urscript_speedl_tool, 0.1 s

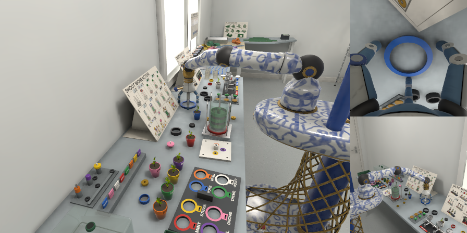R 74 587 1249, -1 100 -1, 7 1 100, 125, tips 0 -71 147, 61 36 147, -61 35 147. Base. Camera 602, -1 48 88, 100 2 0

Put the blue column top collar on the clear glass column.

speedl(in_tool([0.000, 0.000, 0.000, 0.00, 0.00, 0.00]), a=5)
rq_move(33)
set_thumb([0.000, 0.036, 0.001])
set_index([-0.021, -0.016, 0.000])
set_middle([0.021, -0.011, 0.000])
set_base([0.000, 0.000, 0.00])
